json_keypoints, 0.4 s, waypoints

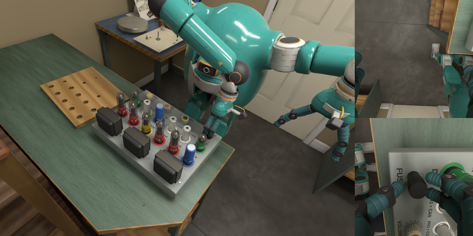R 335 158 94, 16 0 -99, 99 7 16, 27, tips 0 -22 146, 12 23 147, -12 22 147. L 342 401 272, 0 0 -100, 0 -100 0, 126, tips 0 75 145, 12 -74 147, -12 -74 147. Base. Camera 824 298 650, -59 -35 -73, -61 79 11
{"right": {"points": [316.3, 158.2, 212.6, 311.9, 156.0, 90.4, 358.4, 159.2, 97.8], "thumb": [0.0, -21.5, 145.9], "index": [11.5, 22.9, 146.7], "middle": [-11.5, 22.5, 146.6]}, "left": {"points": [342.6, 401.1, 392.5, 342.3, 327.9, 272.5, 342.1, 474.0, 272.4], "thumb": [0.0, 75.1, 145.4], "index": [11.5, -74.0, 146.6], "middle": [-11.5, -74.0, 146.6]}, "base": [0.0, 0.0, 0.000]}

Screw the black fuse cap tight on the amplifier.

{"right": {"points": [319.2, 154.8, 212.7, 323.9, 136.0, 92.1, 351.2, 172.9, 96.2], "thumb": [0.0, -22.4, 145.8], "index": [11.5, 21.5, 147.0], "middle": [-11.5, 21.5, 147.2]}, "left": {"points": [343.0, 400.3, 392.4, 342.8, 327.1, 272.4, 342.6, 473.2, 272.4]}, "base": [0.1, 0.0, 0.000]}
